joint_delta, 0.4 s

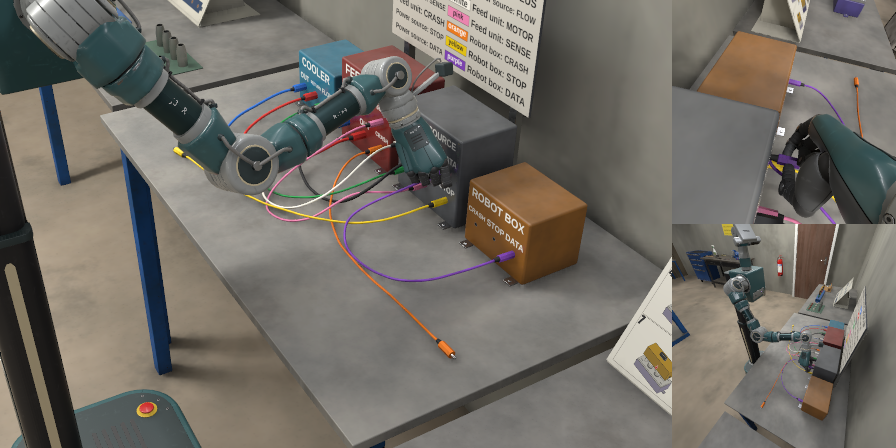R joints 35 13 -19 72 -7 -92 118, 656 -237 103, 42 19 -89, -12 -96 -26, 0, tips 11 37 103, 18 58 107, 7 45 62, -10 43 56, -22 42 51. Torso joints 809. Base. Camera -195 -1412 989, 39 73 -57, 88 -48 0

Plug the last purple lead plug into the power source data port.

R498504497505507514483500t509519487i505478485m500500500r500501499l500500500 B500500500
